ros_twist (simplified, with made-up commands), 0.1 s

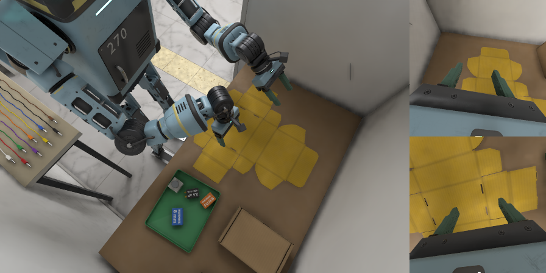R 512 -70 85, 24 -3 -97, -14 -99 0, 90. L 633 104 205, 77 -11 -63, -20 -98 -8, 67. Base. Camera 608 -405 876, -21 33 -92, 89 46 -4

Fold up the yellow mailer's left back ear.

right_twist: {linear: {x: -0.004, y: 0.044, z: -0.007}, angular: {x: 0.01, y: 0.06, z: 0.00}}
right_gripper: {position: 0.090}
left_twist: {linear: {x: -0.017, y: 0.059, z: -0.153}, angular: {x: -0.05, y: 0.68, z: 0.03}}
left_gripper: {position: 0.067}
cmd_vel: {linear: {x: 0.000, y: 0.000}, angular: {z: 0.00}}
